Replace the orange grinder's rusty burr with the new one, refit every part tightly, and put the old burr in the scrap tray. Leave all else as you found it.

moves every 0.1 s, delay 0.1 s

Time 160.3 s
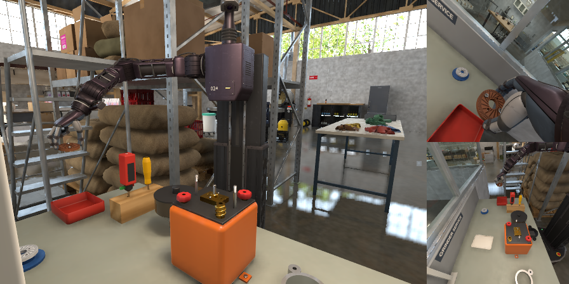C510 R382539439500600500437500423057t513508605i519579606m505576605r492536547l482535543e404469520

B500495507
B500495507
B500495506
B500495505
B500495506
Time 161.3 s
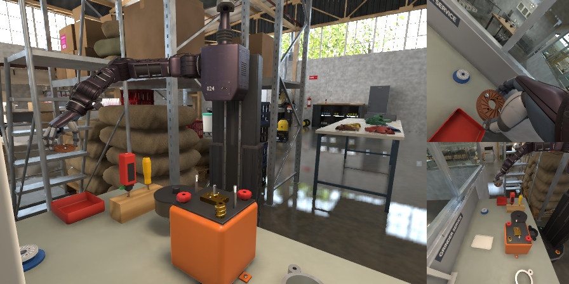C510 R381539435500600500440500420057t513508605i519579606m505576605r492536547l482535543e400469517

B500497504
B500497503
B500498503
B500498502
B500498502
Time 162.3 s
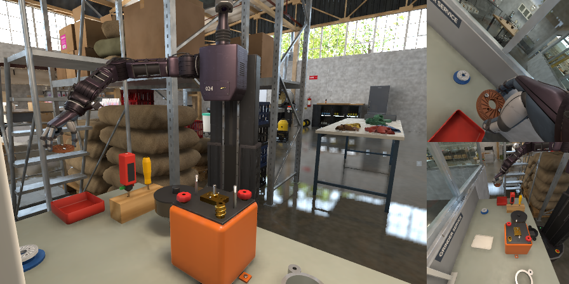C510 R380539434500600500441500419057t513508605i519579606m505576605r492536547l482535543e398469516

B516468533
B521459542
B523455546
B523456544
B520462539
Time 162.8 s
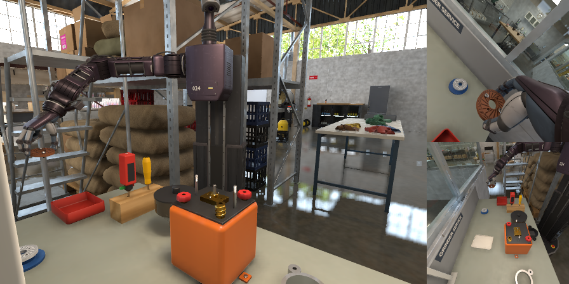C510 R372540417500600500452500412057t513508605i519579606m505576605r492536547l482535543e381469500

B514473529
B507486516
hold
hold
hold
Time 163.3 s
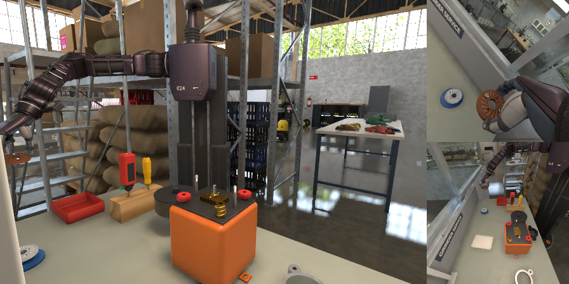C510 R369540402500600500460500408057t513508605i519579606m505576605r492536547l482535543e369469486

hold
hold
hold
hold
hold
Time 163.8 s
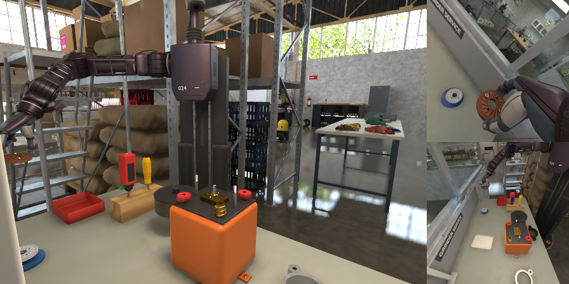C510 R369540403500600500460500408057t513508605i519579606m505576605r492536547l482535543e369469486

hold
hold
R501500501
R501503501e500505500
R501510501t500516498i500495501m500488498e500511500
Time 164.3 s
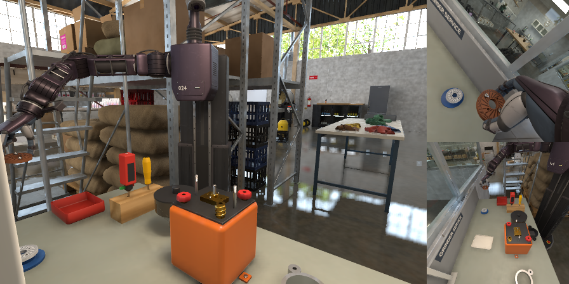C510 R369539403500600500460500408057t513508605i519579606m505576605r492536547l482535543e369469486

R501517500e500516499
R501523500e500522499
R501524500e500524500
R502523501e500524501
R502518501e500520501
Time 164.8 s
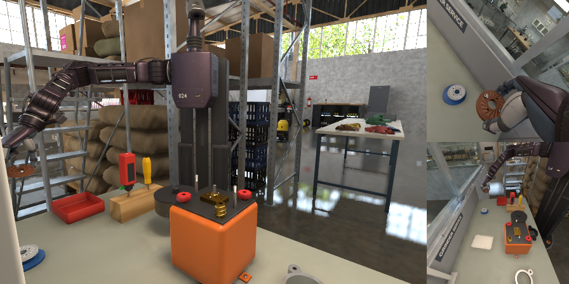C510 R369550403500600500460500408057t513507605i520579607m505576605r492536547l482535543e369479486

R501514501e499515500
R501515500e499517500
R502520500e500522501
R501518501e499519500
R501518501e499518500
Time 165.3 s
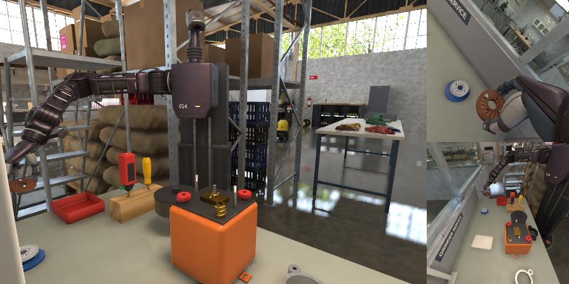C510 R369560403500600500460500408057t513507605i520579607m505576605r492536547l482535543e369489486

R502517500e499521502
R501512500e499519503
R501505501
R501500501
hold
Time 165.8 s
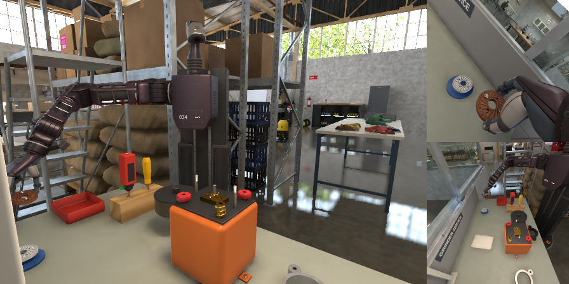C510 R369568403500600500460500408057t513507605i520579607m505576605r492536547l482535543e369498487

hold
hold
R501510501
R501522501
R501530500
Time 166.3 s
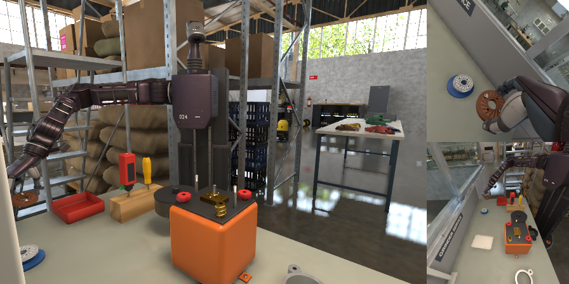C510 R369571403500600500460500408057t513507605i520579607m505576605r492536547l482535543e369499486

R501532500
R501529500
R501523500
R501512501
hold
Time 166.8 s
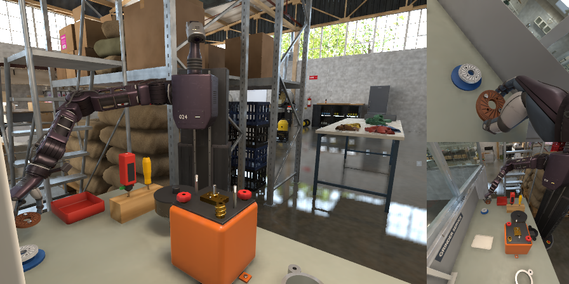C510 R369586403500600500460500408057t513507605i520579607m505576605r492536547l482535543e372506482

hold
hold
hold
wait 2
R501512500
R502524500
